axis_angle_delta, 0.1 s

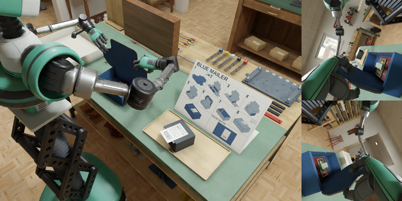R 504 -138 1019, 24 58 -77, -51 76 41, 46, tips 15 16 124, 24 77 125, 6 77 125, -10 40 66, -22 39 59. L 495 150 1022, 27 -58 -77, 50 77 -40, 46, tips 15 -17 124, 24 -77 126, 6 -77 125, -10 -40 66, -22 -39 59. Base. Camera -267 -876 1847, 53 47 -71, 66 -75 0

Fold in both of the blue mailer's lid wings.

right position: -1.0 0.4 0.2; rotation: 0.28 0.30 -0.91 13.7; gripper: 4.6; thumb: 0.0 0.0 0.0; index: 0.0 0.0 0.0; middle: 0.0 0.0 0.0; ring: 0.0 0.0 0.0; little: 0.0 0.0 -0.1
left position: -0.5 -0.5 0.3; rotation: -0.29 0.25 0.92 13.3; gripper: 4.6; thumb: 0.0 0.0 0.0; index: 0.0 0.0 0.0; middle: 0.0 0.0 -0.1; ring: -0.1 0.0 0.0; little: 0.0 0.0 0.0
base: 0.0 0.0 0.0
